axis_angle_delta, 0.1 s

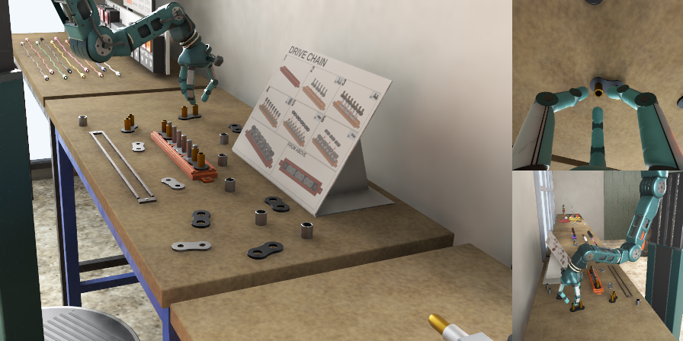R 535 -74 57, 0 0 -100, -82 58 0, 34, tips 0 -25 152, 22 13 153, -22 12 153. Base. Camera -909 -1297 551, 77 53 -35, 58 -81 4

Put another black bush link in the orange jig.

position: 0.0 0.0 -0.1; rotation: 0.15 -0.84 -0.52 0.1; gripper: 3.3; thumb: 0.0 0.1 0.0; index: -0.1 -0.1 0.0; middle: 0.2 -0.1 0.0
base: 0.0 0.0 0.0
